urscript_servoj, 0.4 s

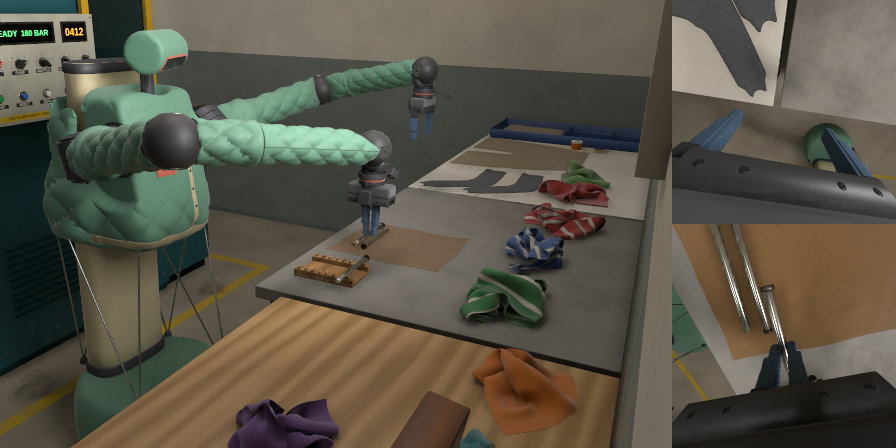R joints 106 24 -104 95 -76 82 155, 791 18 863, 0 -1 -100, 100 5 0, 11. L joints 142 79 -127 100 101 -102 19, 652 646 996, 0 0 -100, 0 -100 0, 110. Torso joints 457. Base. Camera 1479 -1346 1393, -47 82 -32, 86 51 2
servoj([1.8499, 0.4208, -1.8100, 1.6525, -1.3333, 1.4310, 2.7104]) # right
rq_move(229) # right
servoj([2.4758, 1.3745, -2.2174, 1.7432, 1.7637, -1.7807, 0.3345]) # left
rq_move(0) # left
set_torso([0.457])
set_base([0.000, 0.000, 0.0000])

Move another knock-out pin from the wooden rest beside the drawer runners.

servoj([1.8403, 0.2898, -1.8038, 1.5780, -1.3202, 1.4152, 2.7642]) # right
rq_move(238) # right
servoj([2.4764, 1.3745, -2.2171, 1.7446, 1.7640, -1.7809, 0.3361]) # left
set_base([0.000, 0.000, 0.0001])
